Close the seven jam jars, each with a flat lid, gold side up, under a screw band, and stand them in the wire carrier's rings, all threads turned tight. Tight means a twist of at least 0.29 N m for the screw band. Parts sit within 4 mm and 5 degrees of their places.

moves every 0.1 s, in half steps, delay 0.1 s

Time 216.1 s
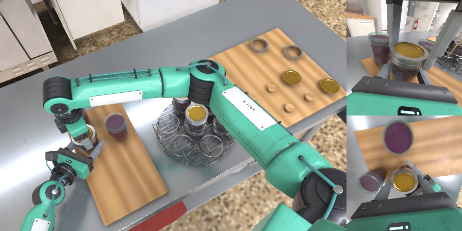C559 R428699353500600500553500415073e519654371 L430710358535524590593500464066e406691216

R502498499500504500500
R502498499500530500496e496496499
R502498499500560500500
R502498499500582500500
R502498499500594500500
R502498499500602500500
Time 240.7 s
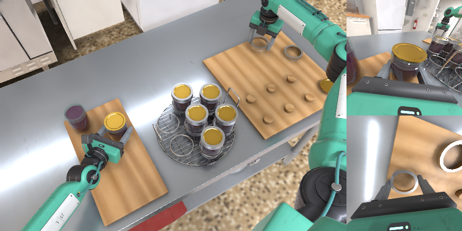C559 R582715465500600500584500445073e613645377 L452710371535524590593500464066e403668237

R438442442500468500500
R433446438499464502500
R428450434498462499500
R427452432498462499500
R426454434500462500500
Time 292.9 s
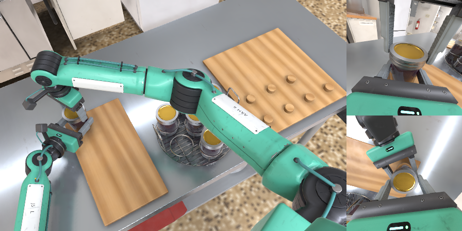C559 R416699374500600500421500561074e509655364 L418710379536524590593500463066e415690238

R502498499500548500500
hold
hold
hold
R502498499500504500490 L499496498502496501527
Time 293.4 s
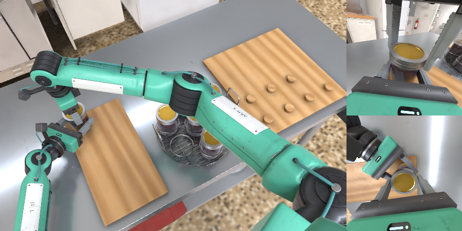C559 R416699374500600500446500584073e509657364 L419710380537525590593500462066e415690239

hold
hold
hold
R502484499 L497496489500498500500
R502462499502496501500 L492488472
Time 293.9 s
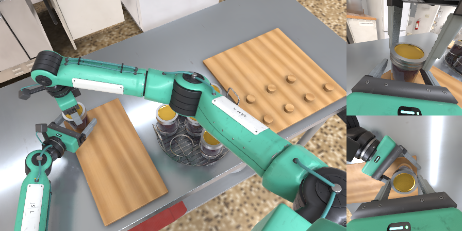C559 R416699374500600499447500585073e509657364 L418710380535524590593500463093e415690238

R506434494502492501500 L485476454
R517408491500488500500 L479468437
R542406486500486500500e525466522 L475464430
R573422480500486500500e558472543 L473466429
R595442477500486500500e582468554 L479470439
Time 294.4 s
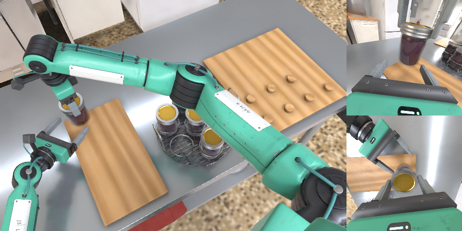C559 R420683373500600500441500581073e511650367 L413704367535524591593500464093e407688225

R604450475500486500500e594450556 L487478454
R606456474500486500500e597438551 L492484470
R607460472499486498500e597432540 L496492486e499504496
R607464470499486498500e595440531 Le503502505
R609470471498486499500e601446525
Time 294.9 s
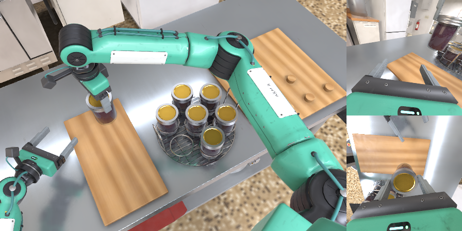C559 R447670367500600501431499572073e537637381 L409699357535524591593500464093e403686214

R609478471498486499500e597468519
R612484469500486500500e596488515 L503498497
R612490469500486500500
R612494469501486498500
R607496472501486498500
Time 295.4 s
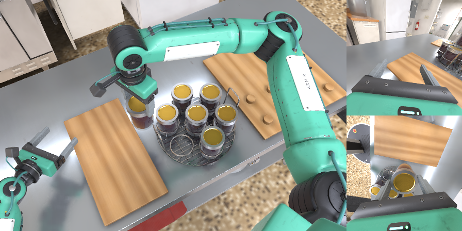C559 R476666359499600500422499562073e564630386 L409700357535524591593500464093e403687214

R603498471498486499500
R587496476498488499500
R565496480501490498500
R538496486
R515496492
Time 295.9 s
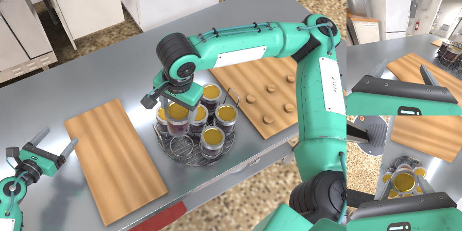C559 R501666353500600500415500553073e585632386 L410699357535524591593500464093e403687214

hold
hold
hold
hold
R499516496
R496540493499500502500
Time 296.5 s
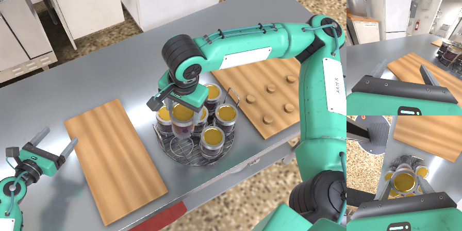C559 R503666353500600500415500552073e587632385 L409700357535524591593500464093e403687214

R496564493
R499576496e504524499
R501572498e504522501
R501560496e504522499
R501548496e496520499
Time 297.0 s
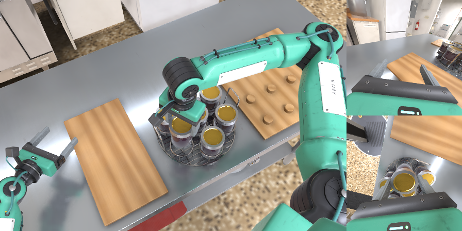C559 R502683352499600500415499552073e589638385 L409700357535524591593500464093e403686214

R501542496e500516500
R501538498
R501538498
R501530498
R503522497
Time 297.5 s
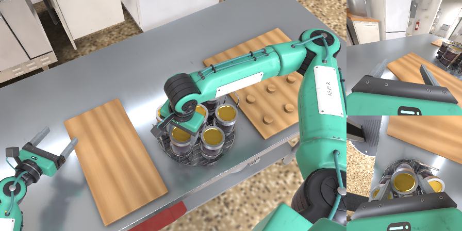C559 R502697352499600500415500552073e590643385 L409700357535524591593500464093e403686214

R503510497
R501506496500500500511
hold
R501502498
hold
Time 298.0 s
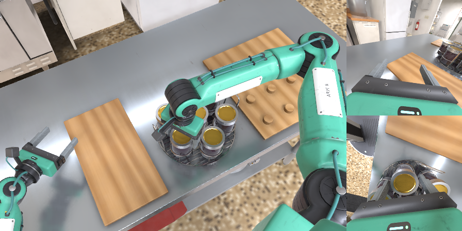C559 R502701352499600500415500552084e590645385 L409700357535524591593500464093e403686214

R501494498
R501474496
R502450499
R511426503
R524410509
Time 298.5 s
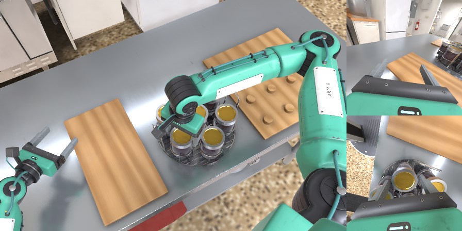C559 R502696352499600500415500552084e590643385 L409700357535524591593500464093e403686214

R545414518
R555426525
R549446523
R537464517
R519482508
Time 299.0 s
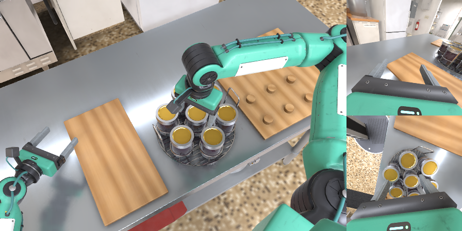C559 R512676358499600500415499552084e602637382 L409699357535524591593500464093e403686214

hold
R499498498
hold
hold
hold
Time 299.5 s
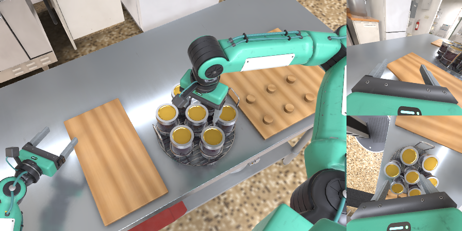C559 R515673360500600500415500552084e605636381 L409700357535524591593500464093e403686214

hold
hold
hold
hold
hold
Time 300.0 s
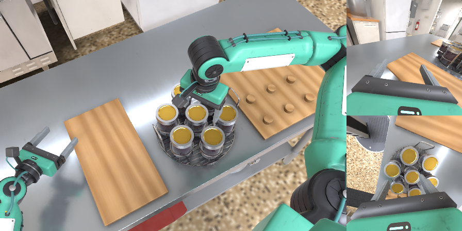C559 R515674360500600500415500552084e605636381 L409700357535524591593500464093e403686214

hold
hold
hold
hold
hold
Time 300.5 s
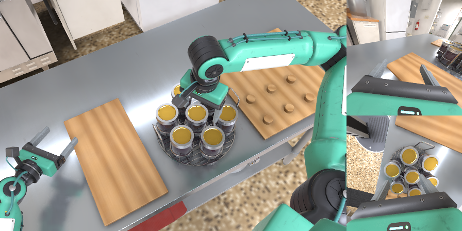C559 R515674360500600500415500552084e605636381 L409700357535524591593500464093e403686214

done
